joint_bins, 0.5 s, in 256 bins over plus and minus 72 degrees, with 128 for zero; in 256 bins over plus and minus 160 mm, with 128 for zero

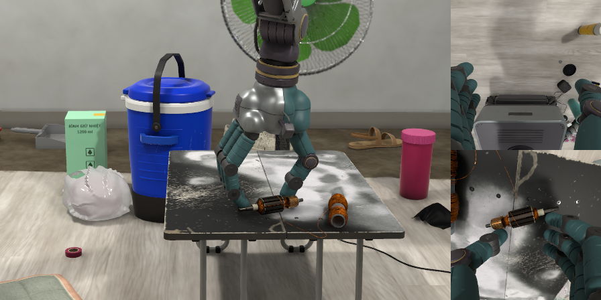R joints 54 97 -71 52 -81 -46 56, 231 -944 323, 7 -13 -99, 99 16 5, 76, tips 0 -53 232, 37 51 234, 0 51 235, -37 51 235. L joints -23 82 -18 86 -4 19 114, 651 -32 479, 0 0 -100, 0 -100 0, 202, tips 0 120 232, 37 -117 234, 0 -117 234, -37 -117 234. Torso joints 7. Camera 394 519 799, -6 -96 -26, -100 5 1

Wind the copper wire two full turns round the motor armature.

127 128 127 130 124 125 136 95 128 128 128 128 128 128 128 128 128 128 128 128 128 128 128 128 128 128 128 255 128 128 128 128 128 128 128 128 128 128 128 128 128
